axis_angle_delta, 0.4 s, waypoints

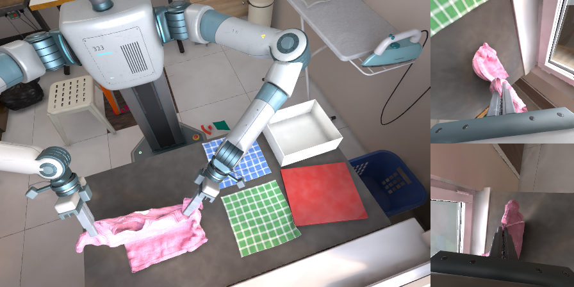R 643 -211 253, 50 0 -87, -87 0 -50, 3. L 653 83 210, 25 -66 -70, 85 -20 49, 3. Base. Camera 948 153 1048, -53 9 -85, 28 96 -7

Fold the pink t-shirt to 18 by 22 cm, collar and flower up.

right position: -4.1 0.0 -3.9; rotation: 0.90 0.35 0.27 2.1; gripper: 0.0
left position: -3.7 0.1 -3.7; rotation: 0.11 -0.51 -0.85 8.1; gripper: 0.0
